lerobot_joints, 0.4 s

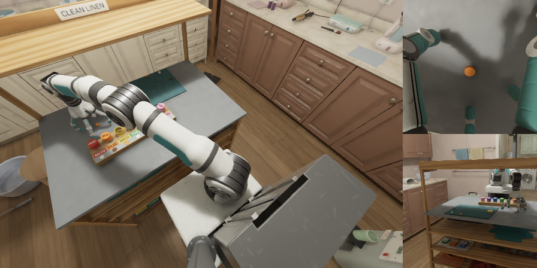R joints -27 59 47 0 73 -32, 708 337 31, 2 1 -100, 51 86 2, 127, tips 0 -72 147, 112 -37 130, 42 58 146, -42 58 146, -113 -36 129. Torso joints 585. Base. Camera -1 149 676, 43 -30 -85, -58 -82 0
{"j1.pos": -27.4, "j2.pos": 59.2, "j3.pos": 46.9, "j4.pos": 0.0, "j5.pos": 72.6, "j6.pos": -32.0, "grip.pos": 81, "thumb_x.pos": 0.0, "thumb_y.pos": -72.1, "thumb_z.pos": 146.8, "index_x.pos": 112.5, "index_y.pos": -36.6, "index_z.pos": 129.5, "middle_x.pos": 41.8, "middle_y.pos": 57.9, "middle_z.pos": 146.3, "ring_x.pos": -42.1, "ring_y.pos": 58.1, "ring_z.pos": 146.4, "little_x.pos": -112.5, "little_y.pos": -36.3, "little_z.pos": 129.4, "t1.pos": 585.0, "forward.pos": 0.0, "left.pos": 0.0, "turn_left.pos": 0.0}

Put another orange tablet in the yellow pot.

{"j1.pos": -27.3, "j2.pos": 59.5, "j3.pos": 46.2, "j4.pos": 0.2, "j5.pos": 73.2, "j6.pos": -27.1, "grip.pos": 62, "thumb_x.pos": 0.0, "thumb_y.pos": -61.6, "thumb_z.pos": 146.7, "index_x.pos": 111.7, "index_y.pos": -36.4, "index_z.pos": 129.5, "middle_x.pos": 31.1, "middle_y.pos": 42.7, "middle_z.pos": 146.4, "ring_x.pos": -31.5, "ring_y.pos": 43.9, "ring_z.pos": 146.6, "little_x.pos": -112.1, "little_y.pos": -36.2, "little_z.pos": 129.7, "t1.pos": 585.0, "forward.pos": 0.0, "left.pos": 0.0, "turn_left.pos": 0.0}
